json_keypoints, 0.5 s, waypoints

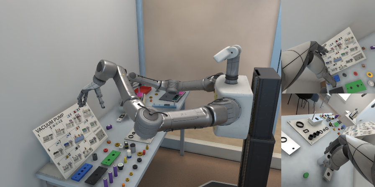R 738 -184 858, 1 0 -100, -14 99 0, 22, tips 15 29 134, 26 66 136, 7 68 136, -11 43 68. L 743 301 1112, 0 0 -100, -100 0 0, 104, tips 9 10 133, 25 -112 135, 6 -113 135, -11 -113 131. Base. Camera 145 1240 1583, 31 -88 -36, -95 -31 -5
{"right": {"points": [737.2, -183.7, 978.0, 740.7, -204.5, 858.1, 734.9, -163.1, 858.0], "thumb": [15.0, 29.1, 134.0], "index": [26.0, 65.9, 135.5], "middle": [6.7, 68.3, 135.6], "ring": [-10.7, 43.3, 67.8]}, "left": {"points": [743.4, 301.2, 1232.1, 681.3, 301.2, 1112.3, 805.0, 301.3, 1112.0], "thumb": [8.8, 9.9, 133.1], "index": [24.9, -112.4, 134.9], "middle": [6.5, -112.6, 135.3], "ring": [-11.3, -113.2, 131.3]}, "base": [0.0, 0.0, 0.000]}

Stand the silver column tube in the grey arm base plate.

{"right": {"points": [711.7, -233.8, 1028.0, 712.8, -247.8, 908.1, 711.8, -220.8, 908.0], "thumb": [16.1, 43.5, 130.4], "index": [24.6, 59.1, 133.3], "middle": [6.5, 59.6, 132.2], "ring": [-10.6, 44.5, 61.9]}, "left": {"points": [743.5, 301.3, 1232.0, 681.5, 301.4, 1112.1, 805.2, 301.4, 1112.0]}, "base": [0.1, 0.3, 0.000]}
